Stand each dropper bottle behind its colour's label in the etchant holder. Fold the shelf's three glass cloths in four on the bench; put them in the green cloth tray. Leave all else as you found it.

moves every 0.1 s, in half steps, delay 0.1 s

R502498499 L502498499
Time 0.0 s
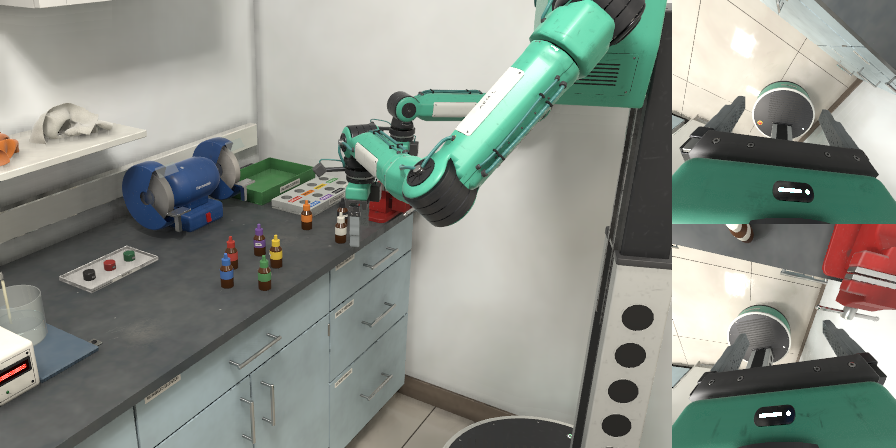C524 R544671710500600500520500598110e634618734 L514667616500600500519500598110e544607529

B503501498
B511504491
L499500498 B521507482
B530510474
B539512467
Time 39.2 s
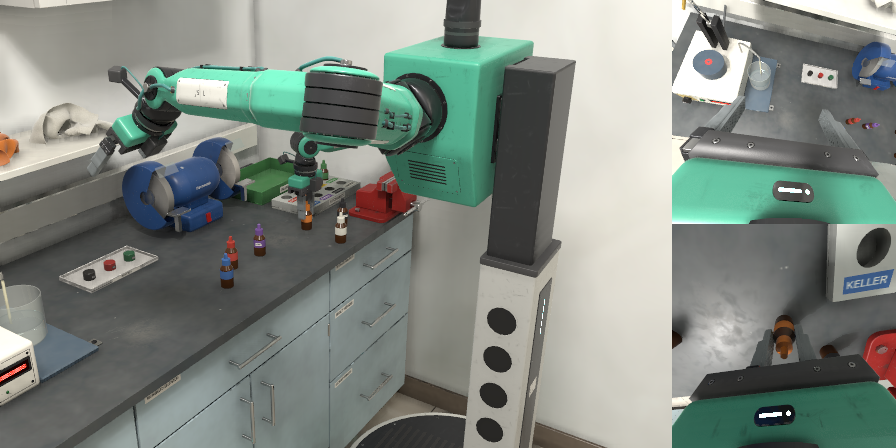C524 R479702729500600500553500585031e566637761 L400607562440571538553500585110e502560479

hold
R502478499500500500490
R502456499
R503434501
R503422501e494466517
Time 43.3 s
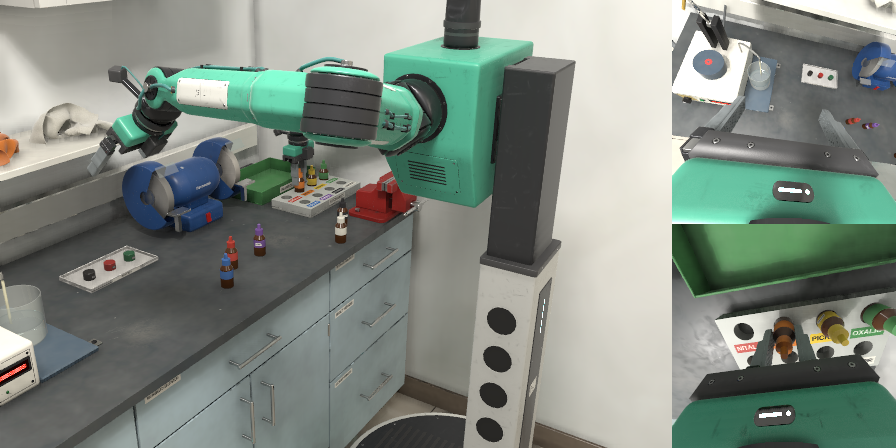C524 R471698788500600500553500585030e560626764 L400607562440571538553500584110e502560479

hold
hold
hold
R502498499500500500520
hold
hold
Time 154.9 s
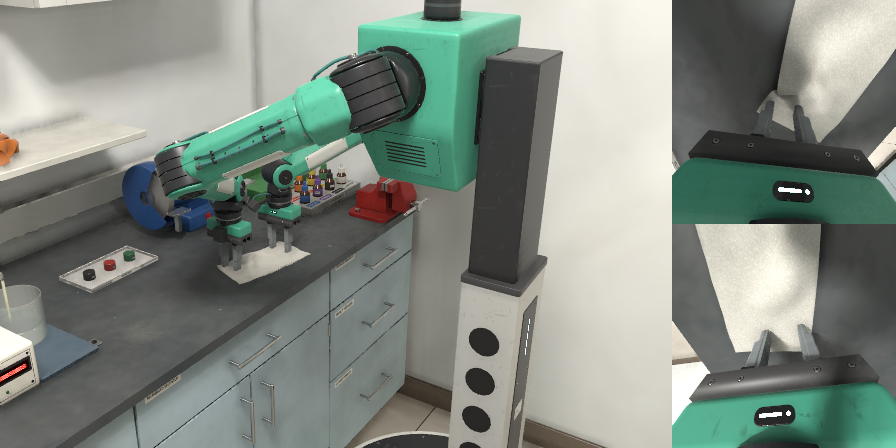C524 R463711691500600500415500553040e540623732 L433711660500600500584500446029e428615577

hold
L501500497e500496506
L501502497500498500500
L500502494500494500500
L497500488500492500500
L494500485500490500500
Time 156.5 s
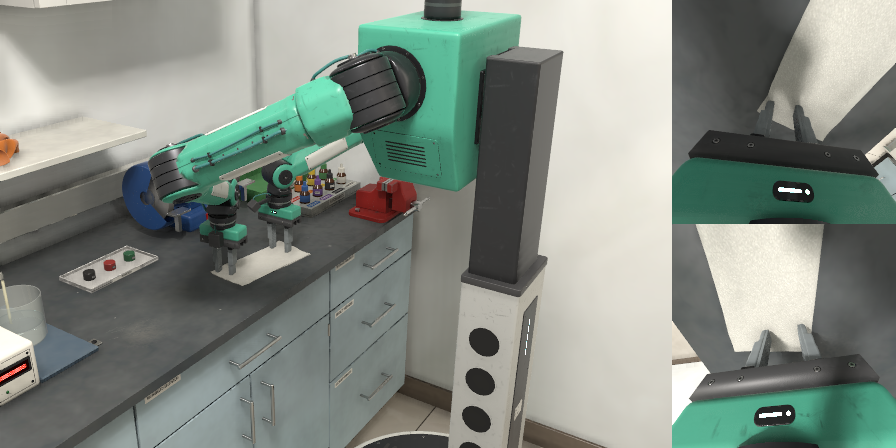C524 R463711691500600500415500553040e539623732 L430711654500600500592500462029e426615571

R502490499 L499490498
R502478499 L499480498
R502466499 L502468499
R501458497e496478512 L504460499
R500456494 L500458496
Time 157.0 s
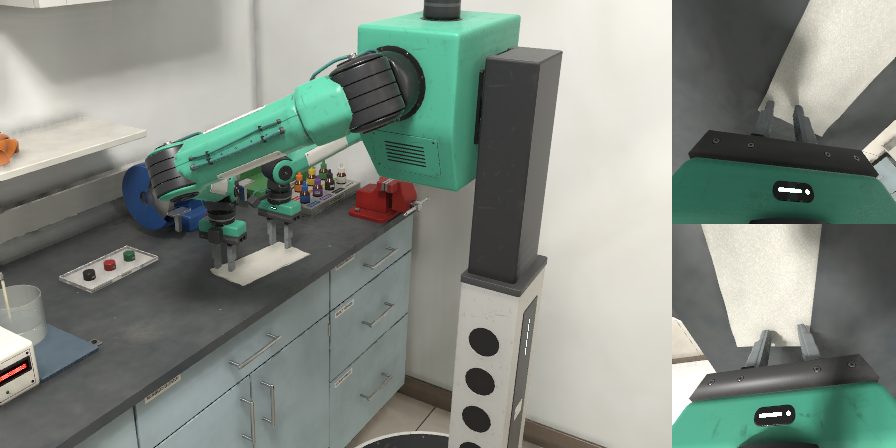C524 R463707692500600500415500553040e540622733 L430708654500600500592500462029e425614570

R497458493500504500500 L496458491500498500500
R497470493500516500500 L489454477504490499500e483472472
R495478493500526500500 L479446463508482499500
R496482491500530500500 L472444451510476498500
R498482490500532500500 L467444444512474497500
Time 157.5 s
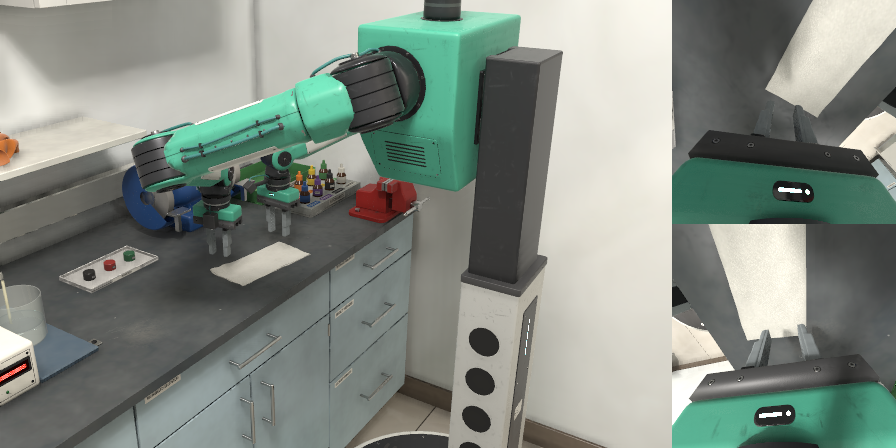C524 R462698690500600500422500562040e539618735 L427695650500600503595501469029e421606562

R498484490500532500500 L466446442512474497500
R496486491500532500500 L466446442510474498500
R496486491500532500500 L466446442510472498500
R496486489500532500500 L467444444513472499500
R496488489500532500500 L467442444513474499500
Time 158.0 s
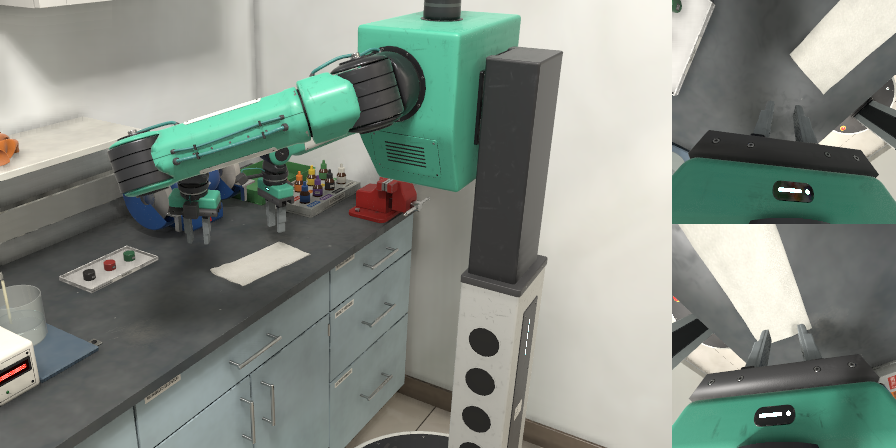C524 R460694688500600500445500583040e539620734 L418680634499599514600502495029e419599537

R496488489500532500500 L467440444510474498500e508464428
R496490489500532500500 L469440448510474498500
R496492489500532500500e488502492 L467440451511474500503
R496494489500530500500 L468440452512472502500
R495494487500530500503 L468440457510472504500
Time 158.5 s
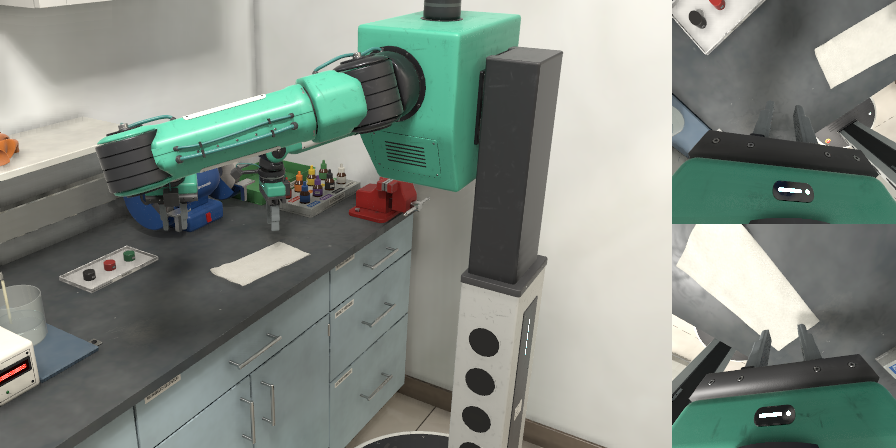C524 R458691684500600500473500596040e537622732 L408664619494597524598501520032e422590516

R494496485500532500500 L470440458509474507500
R494498485500532500500 L469438461509474507504
R494500485500532500500 L469438461509474507500
R494502485500532500503 L470436462509474507500
R494504485500532500500 L470434462509474507500
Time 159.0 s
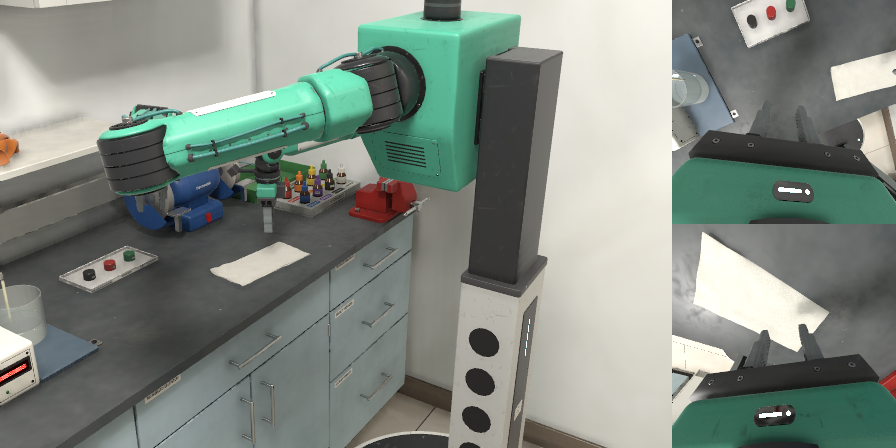C524 R456691680500600500504500600043e535625729 L399647607481593531589503545036e428584500

R493504483500530500500 L470434462510474509504
R493504483501530502500 L471434464512474508500
R494504485501532502504 L473436464511472506500
R495506483500532500500 L470434462509472507500
R495506483500532500500e489510483 L470434462509474507504
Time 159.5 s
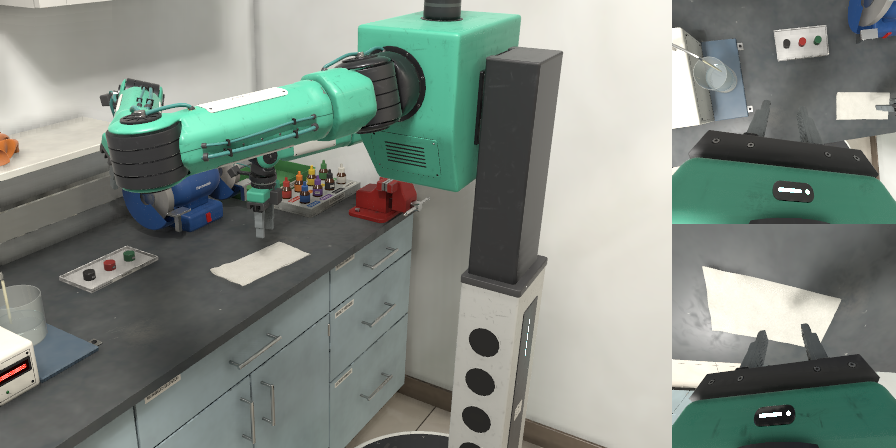C524 R454692676500600500534500594050e533629724 L390629596466588533574503567040e435578489

R494504485500532500500 L470434462509474507500
R494504485500530500500 L473436464509474507500
R497504486500524500500 L480448471507480506500
R499502492500516500503 L486464480506486504500
R499498496499508503500 L494482491
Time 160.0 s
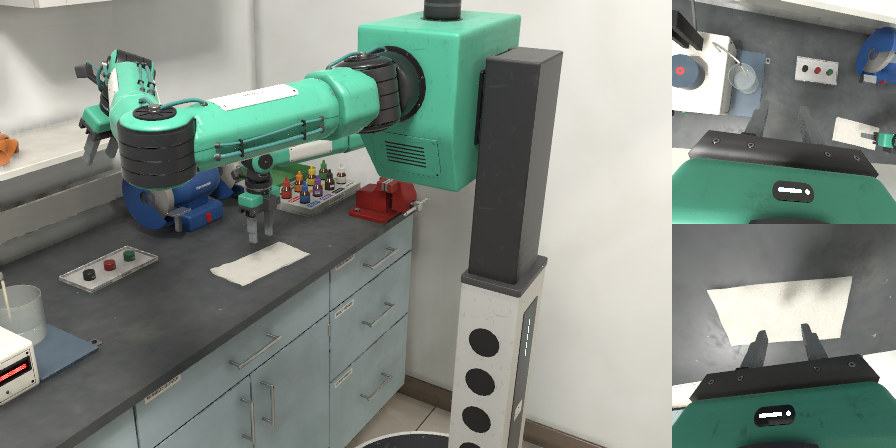C524 R452694671501600500559499581050e531632719 L382612586453583531556501583044e441575483

R500498500
R503498501500500500500 L503496501
hold
hold
hold
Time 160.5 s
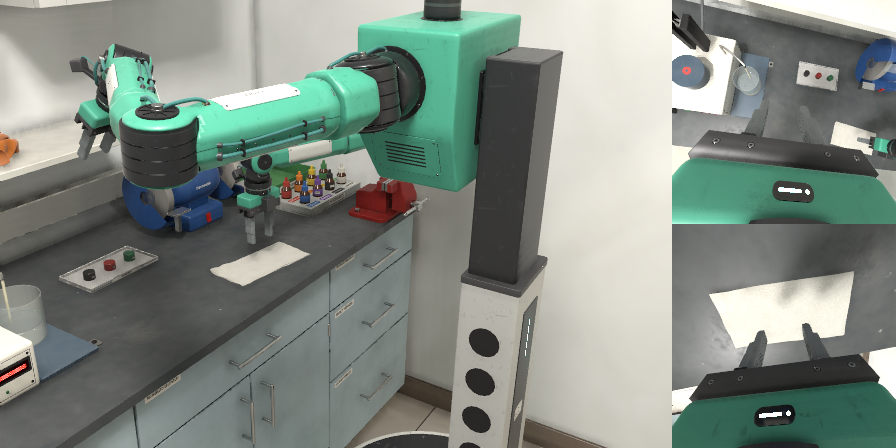C524 R451694671500600500562500578053e531633719 L380610585452582531554500584044e441574482

hold
hold
R503498503 L506498504
hold
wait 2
R502510499
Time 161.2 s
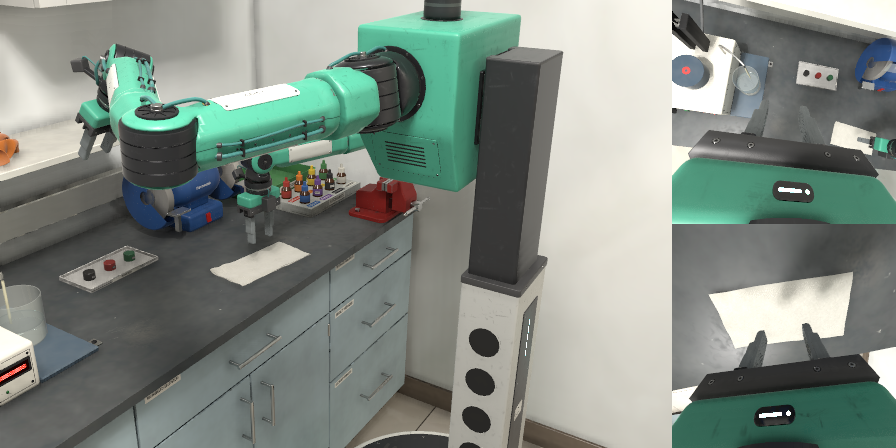C524 R451694671500600500562500578053e531633719 L381610585452582531554500584044e441574483

R502522499500502500500
R503532501
R501538502500504500500
R501540502
R503536501501502502500
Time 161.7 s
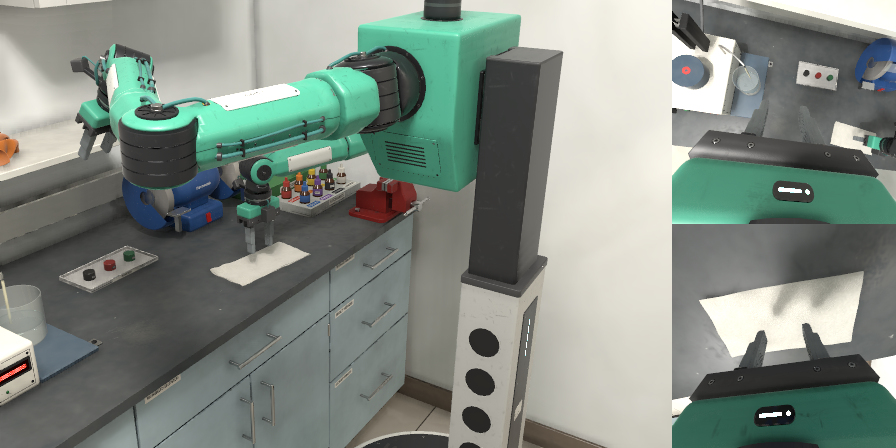C524 R451702671501600500564499577053e532635716 L381610585452582531554500584044e441574483

R503528501
R502522499
R502518499
R502516499
R503514501
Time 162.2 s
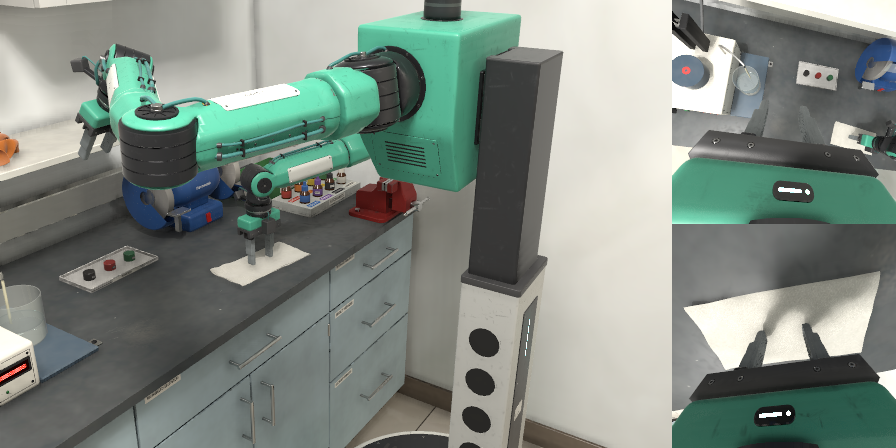C524 R451710671500600500564500577053e532638714 L381610585452582531554500584044e441574483

R503510501e496498500
Le495492504
R503502501500500500497
R503502501500500500496
hold
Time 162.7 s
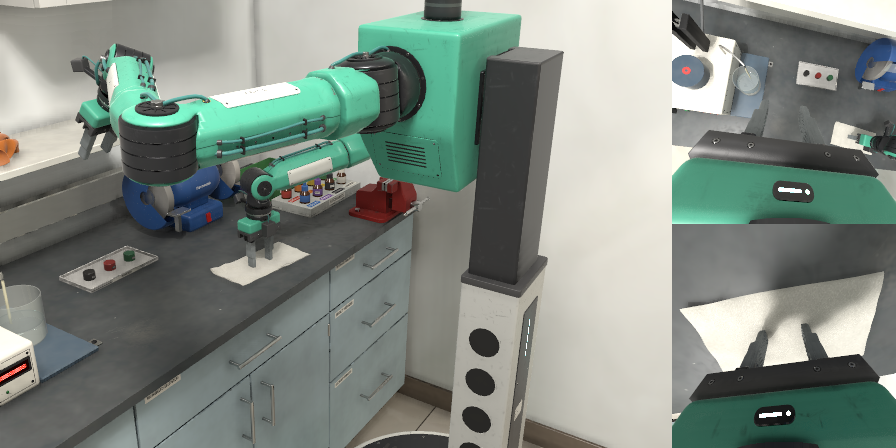C524 R451711671500600501564500577049e532638714 L381610585452582531554500584044e441573483

R504502500498500501503
hold
hold
hold
R503502501500500500491
hold
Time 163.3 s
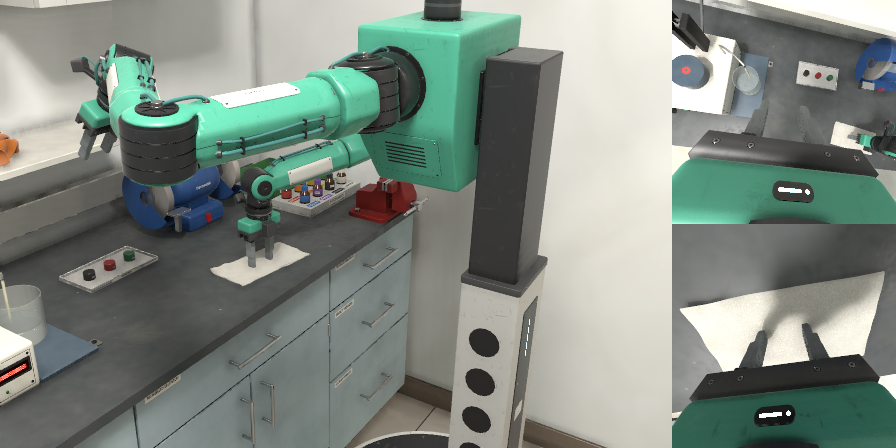C524 R451711671500600500564500577052e532638714 L381610585452582531554500584044e441573483

hold
hold
R503502501500500500494
hold
hold
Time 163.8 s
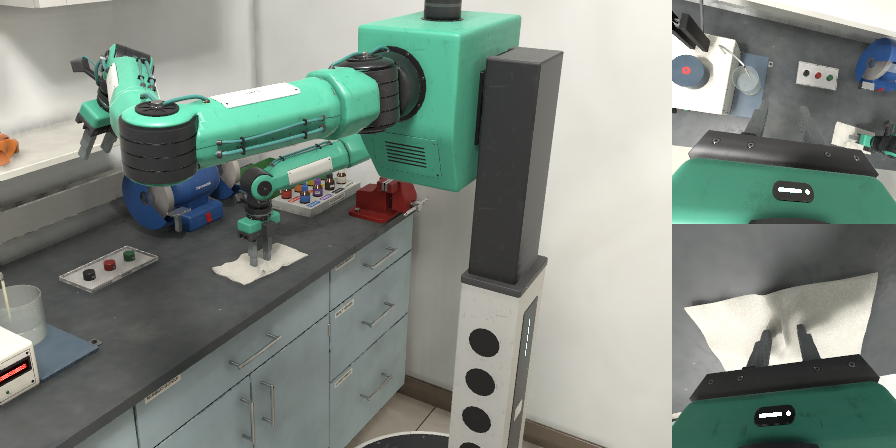C524 R451711671500600500564500577038e532638714 L381610585452582531554500584044e441573483

hold
R503502501500500500492
hold
hold
hold
R504502500500502500493
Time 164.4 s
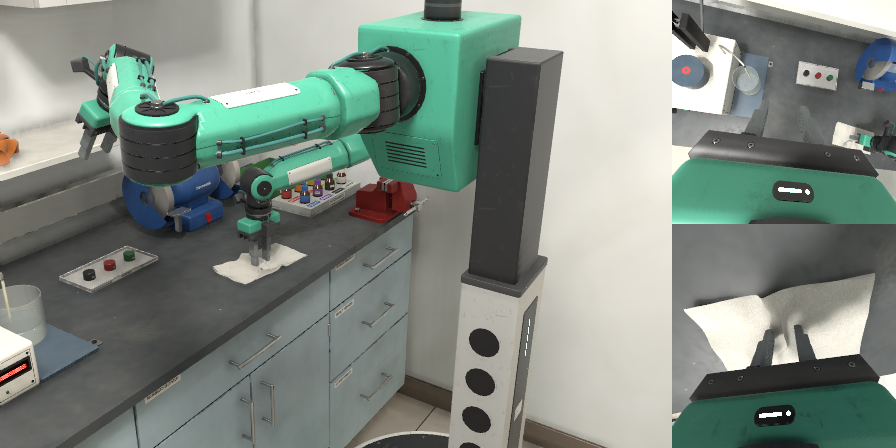C524 R451711671500600500564500577030e532638714 L381610585452582531554500584044e441573483

hold
hold
hold
R503502501498500501492
hold
R503502501500500500500
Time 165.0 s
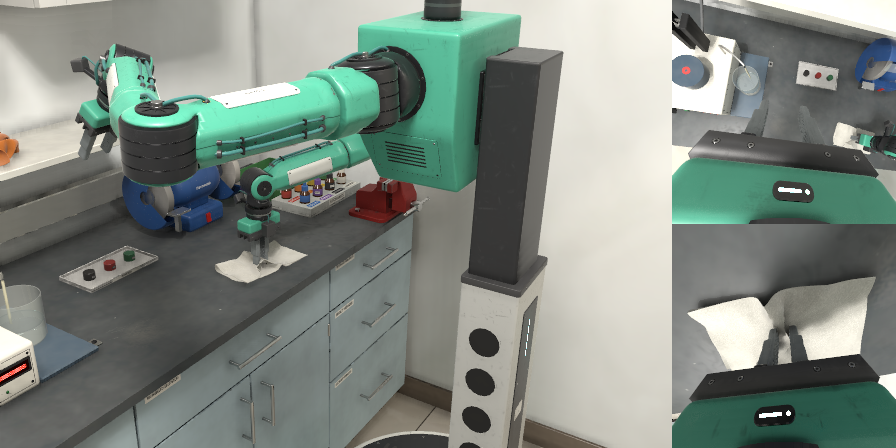C524 R451711671500600500565500576016e532638714 L381610585452582531554500584044e441573483

hold
R503502501500500500492
R503502501500500500492
R504502500500500500495
hold
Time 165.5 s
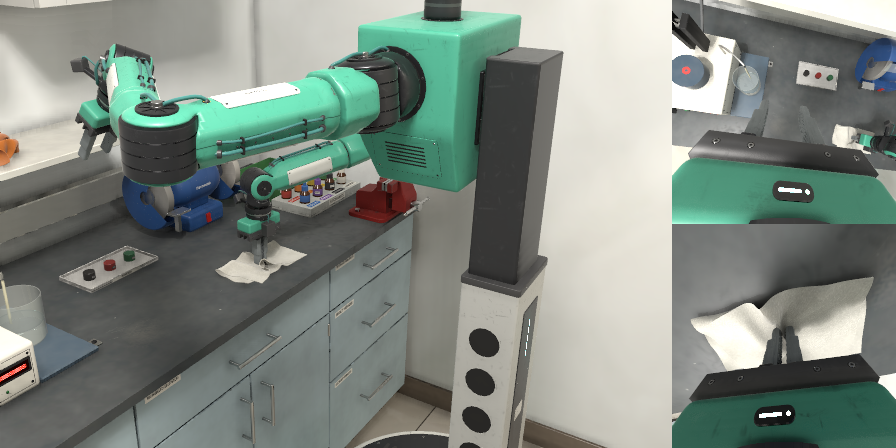C524 R451711671500600500565500576007e532638714 L381610585452582531554500584044e441573483

hold
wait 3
R503502503500500500512
hold
hold
hold
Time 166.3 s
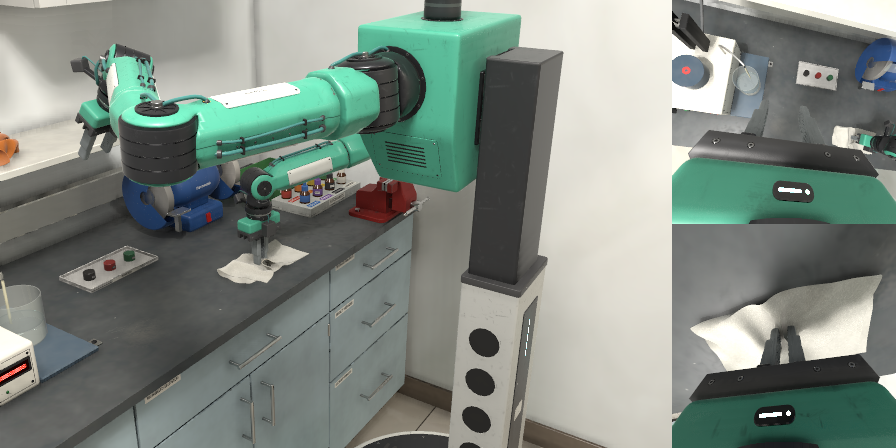C524 R451711671500600500564500576014e532638714 L381610585452582531554500584044e441573483

R503502501500500500508
hold
R504502500500500500509
hold
R503502503500500500508
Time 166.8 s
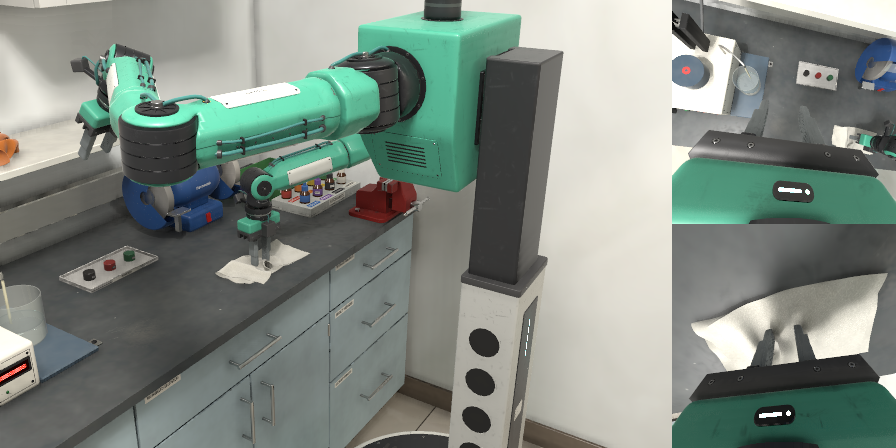C524 R451711671500600500564500577030e532638714 L381610585452582531554500584044e441573483

hold
R503502501500500500508
hold
R505502502500500500509
hold
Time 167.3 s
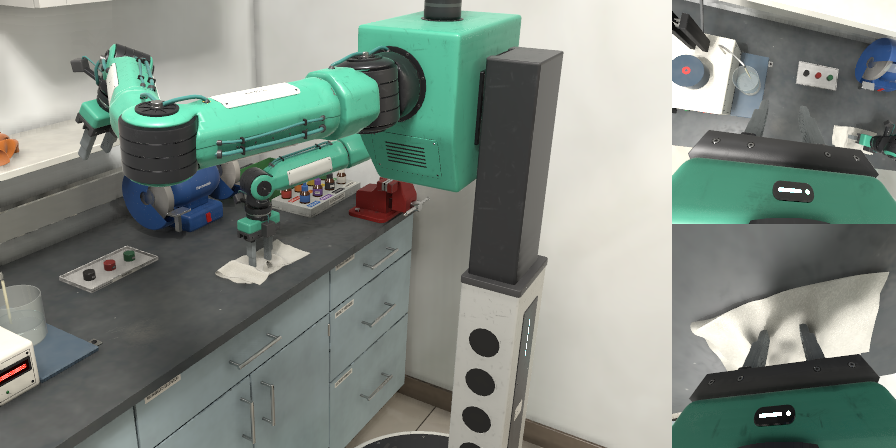C524 R451711671500600500564500577045e532638714 L381610585452582531554500584044e441573483

hold
hold
R503496501 L518512512497500497500
R503490501 L532530526495500493500
R503484503 L546548540494500491500
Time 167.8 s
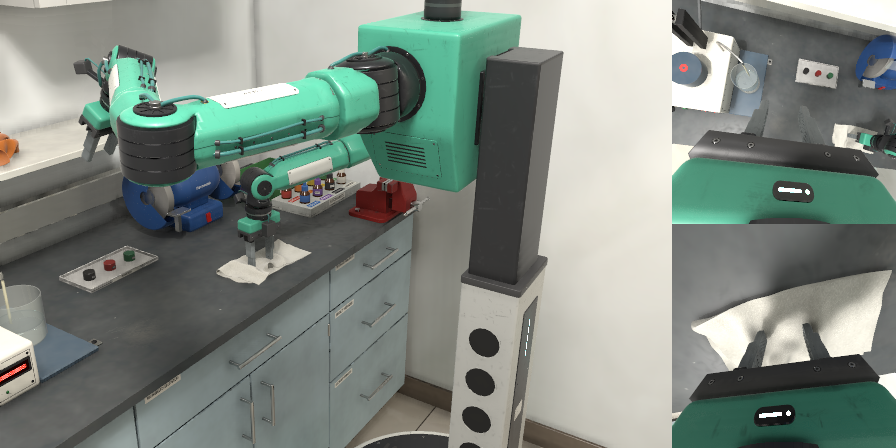C524 R451711671500600500564500577054e532638714 L383613587453583530554500584044e440574483

R503478503 L558560548491500488500
R504476500 L563564550490500487500
R504476500 L563564550491500488500
R507480502 L563566550491500488500
R510484504500500500494 L563566550492500486500
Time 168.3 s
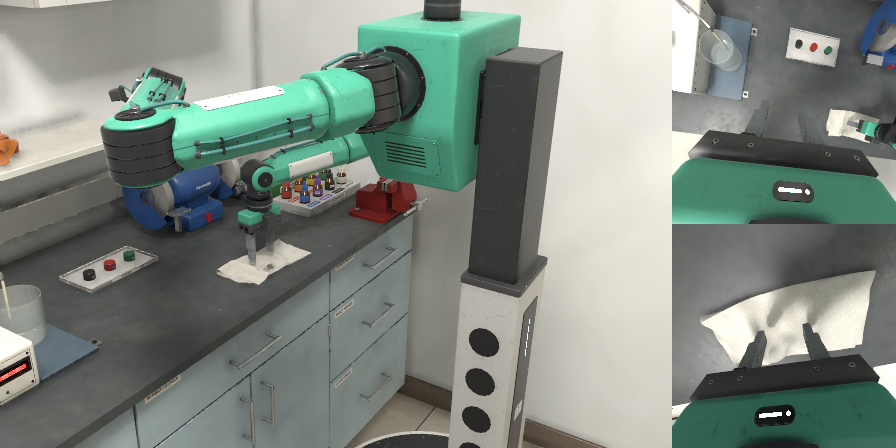C524 R451705671500600500564500577054e532637716 L398630600463590523554500584044e432579494

R519488510 L563564550492500486500e467522563
R527490513500500500494 L561562551491500488500e468526566
R534494515 L561562551491500488500e472536571
R536496516500500500494 L562564548492500486500e478538573
R536498514 L562564548492500486500e481538572
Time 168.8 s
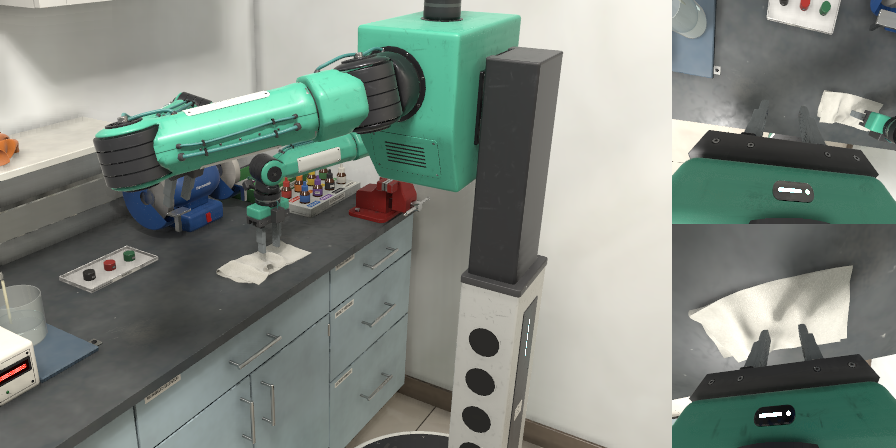C524 R458703674500600500564500577036e537636720 L414649615475595516553500585044e423587512

R535500516500500500494 L560564549491500488500e484540573
R535500516 L558566548491500488500e489542575
R536498516500500500494 L557568546493500488492e495544573
R536498516 L557568546494500490500
R536500516500500500494 L557568546494500491485
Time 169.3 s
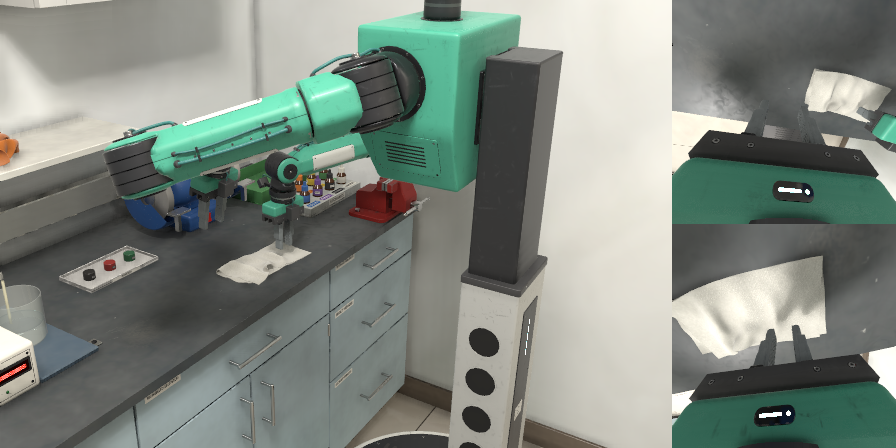C524 R467703679500600500564500577024e546636725 L430668628487599508553500585036e419598532

R534500515 L554570545494502491500
R531502513 L552572544494500491493
R523504510 L551572542496500491500
R516508507 L551572542496500491494e521542563
R509510501 L545572538494500491500
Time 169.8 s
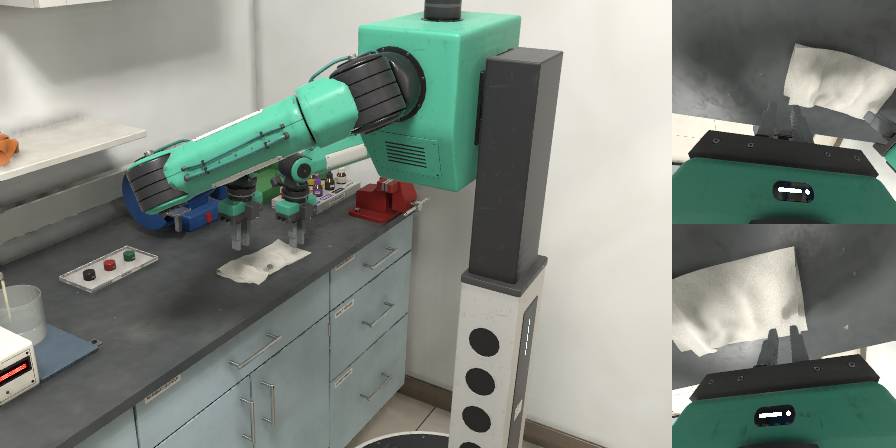C524 R475704683500600500564500577018e554635729 L444688641496600503553500585016e422612551

R506510500500500500497 L539566532495500493500
R504510500500500500497 L525550520
R502512499 L512534508
R501512497 L504528500
R501512497 L504528499
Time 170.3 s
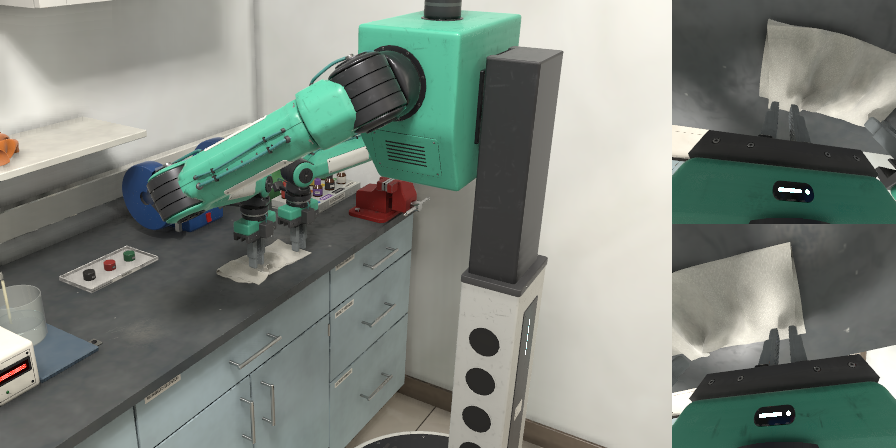C524 R476708683500600500564500577015e555636729 L451703647500600500553501585016e428621562

R502514499e494500500 L502528499
R502514499 L500528500
R500508500 L499522498e505506507
R499504498 L502514499e502500506
R501502497
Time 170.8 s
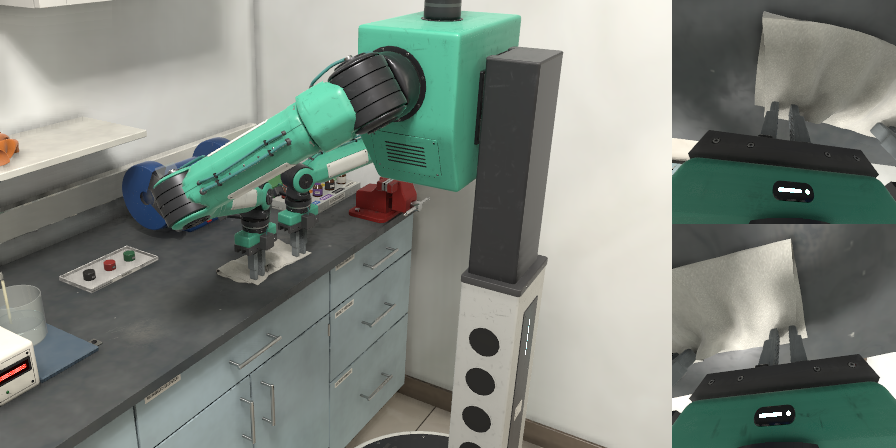C524 R475711683500600500564500577015e554637729 L451711647500600500553500585016e430625563

hold
L501500497
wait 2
L499500496500502500500
R503502501 L496500495500504500500
L491500495500506500500
